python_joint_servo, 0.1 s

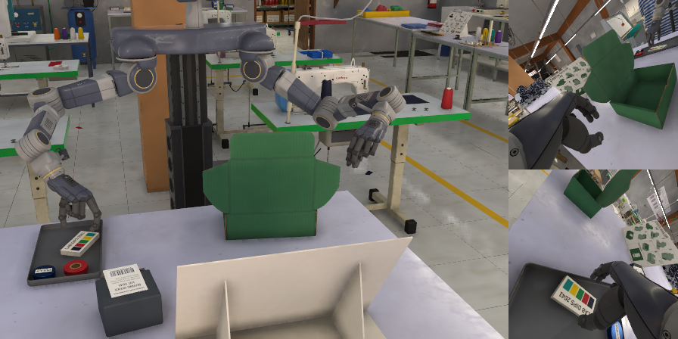R joints 77 78 -92 64 115 -65 -83, 503 -458 68, 15 -9 -99, 53 85 0, 71, tips 15 4 124, 24 90 126, 7 90 125, -10 41 66, -21 39 60. L joints 49 64 -41 55 92 -85 -57, 600 313 176, 11 -35 -93, -61 72 -34, 25, tips 15 -26 125, 24 -67 125, 7 -67 125, -10 -40 66, -22 -39 60. Torso joints 648. Base. Camera 1885 -482 732, -87 33 -36, 35 94 0
right.servo_j([1.347, 1.366, -1.608, 1.124, 2.016, -1.126, -1.456])
right.gripper.move(0.071)
right.move_thumb(0.015, 0.004, 0.124)
right.move_index(0.024, 0.090, 0.126)
right.move_middle(0.007, 0.090, 0.125)
right.move_ring(-0.010, 0.041, 0.066)
right.move_little(-0.021, 0.039, 0.060)
left.servo_j([0.854, 1.114, -0.712, 0.963, 1.598, -1.488, -0.987])
left.gripper.move(0.025)
left.move_thumb(0.015, -0.026, 0.125)
left.move_index(0.024, -0.067, 0.125)
left.move_middle(0.007, -0.067, 0.125)
left.move_ring(-0.010, -0.040, 0.066)
left.move_little(-0.022, -0.039, 0.060)
torso.move(0.648)
base.move(0.000, 0.000, 0.000)

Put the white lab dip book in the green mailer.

right.servo_j([1.338, 1.332, -1.611, 1.094, 2.001, -1.117, -1.484])
left.servo_j([0.853, 1.115, -0.712, 0.963, 1.598, -1.488, -0.986])
left.move_index(0.023, -0.066, 0.125)
left.move_ring(-0.010, -0.040, 0.065)
left.move_little(-0.021, -0.038, 0.059)
